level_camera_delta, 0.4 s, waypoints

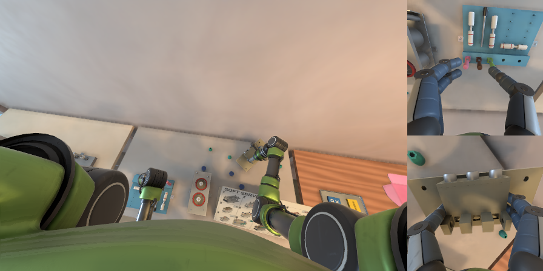R 348 871 361, 5 93 36, 75 -28 60, 95, tips 0 -55 146, 12 56 147, -12 56 147. L -263 783 143, 1 100 0, -98 0 19, 48, tips 0 33 145, 12 -32 146, -12 -32 147. Base. Camera 972, 0 86 51, 100 0 0

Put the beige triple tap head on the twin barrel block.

R468483474510448477485t500539495i500467498m500466498 L497500501500497500499t500500500i500500500m500500500 B500500500
